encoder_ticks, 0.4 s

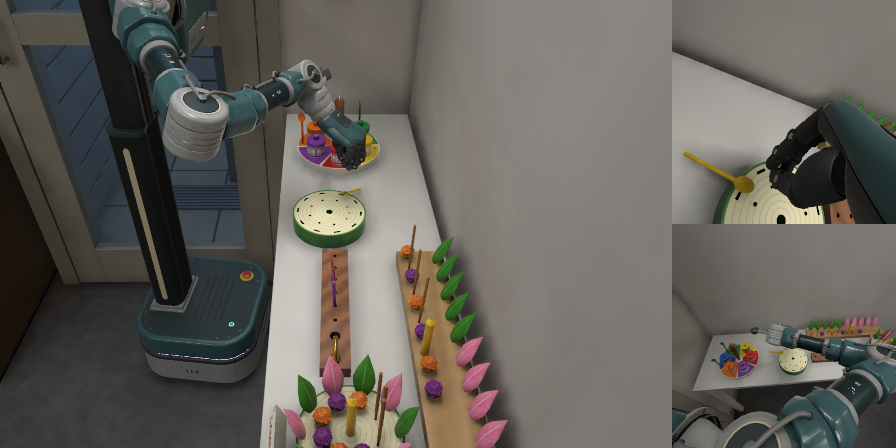R joints 69 58 -89 125 33 -78 87, 491 -165 135, 1 1 -100, 98 -22 1, 0, tips 15 40 123, 24 49 125, 7 50 124, -10 41 60, -21 40 54. Torso joints 749. Base. Camera 560 -1229 841, -7 76 -64, 99 10 2
2834,2704,1032,3466,2423,1160,3042,0,15,40,123,24,49,125,7,50,124,-10,41,60,-21,40,54,749,0,0,2048

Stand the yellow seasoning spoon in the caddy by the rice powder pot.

2802,2839,1046,3482,2426,1214,3030,0,15,42,123,23,48,125,7,49,124,-10,41,59,-21,40,54,748,0,0,2048
